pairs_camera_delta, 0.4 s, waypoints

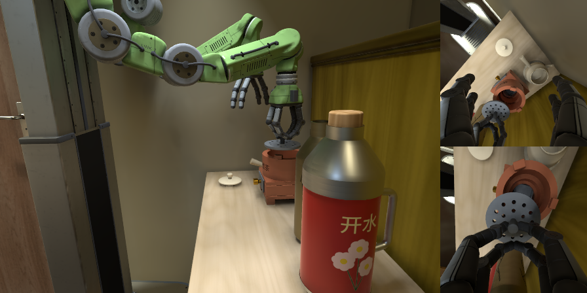R 196 -33 788, 4 97 23, 97 -9 24, 11, tips 19 -14 145, 18 13 145, -18 5 142, -18 -5 142. L 111 -157 949, 4 97 24, 71 -20 68, 126, tips 19 74 146, 18 -74 146, -18 -74 146, -18 74 146. Base. Camera 389, -4 -97 -24

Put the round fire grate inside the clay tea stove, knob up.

R: position x=+21 y=-1 z=+50 rotation rx=+0.6 ry=+0.0 rz=-0.5 grip=-11 thumb thumb_x=+0 thumb_y=+29 thumb_z=-17 index index_x=+0 index_y=-40 index_z=-26 middle middle_x=+0 middle_y=-29 middle_z=-19 ring ring_x=+0 ring_y=+29 ring_z=-20 | L: position x=-1 y=+0 z=+1 grip=-1 thumb thumb_x=+0 thumb_y=+0 thumb_z=+0 index index_x=+0 index_y=+0 index_z=+0 middle middle_x=+0 middle_y=+0 middle_z=+0 ring ring_x=+0 ring_y=+0 ring_z=+0 | base forward=+0 left=+0 turn_left=+0.0
